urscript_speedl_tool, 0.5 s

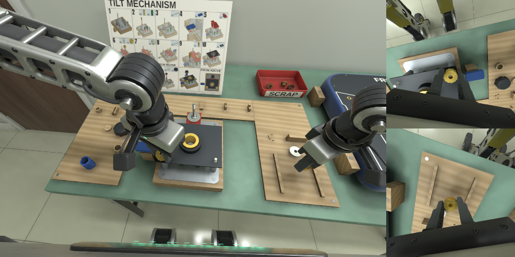R 288 408 175, 0 100 0, -91 0 -42, 29. L -74 361 181, 0 100 0, -86 0 51, 29. Base. Head 2 55. Camera 466, 0 82 57, 100 0 0

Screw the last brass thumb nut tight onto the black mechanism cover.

speedl(in_tool([0.000, 0.000, 0.000, 0.00, 0.00, 0.00]), a=5) # right
rq_move(255) # right
speedl(in_tool([0.000, 0.000, 0.001, 0.00, 0.00, 2.06]), a=5) # left
rq_move(253) # left
set_base([0.000, 0.000, 0.000])
set_head([0.00, 0.00])
